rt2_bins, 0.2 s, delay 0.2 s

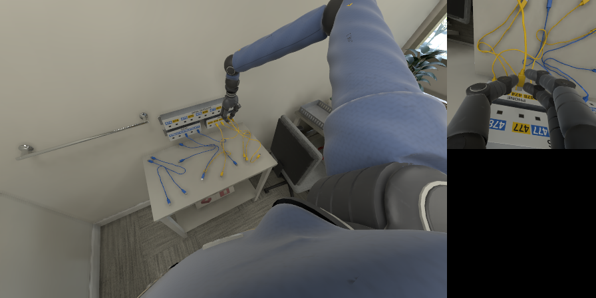R 828 -440 246, 7 1 -100, -16 99 0, 9, tips 0 -17 176, 15 15 178, -15 14 178. Base. Head -27 51. Camera 126 -43 911, 56 -28 -78, -45 -89 0

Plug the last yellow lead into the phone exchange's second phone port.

0 137 153 106 128 129 123 255 128 128 128 128 128 128 128 128 128 128 128 128 128 128
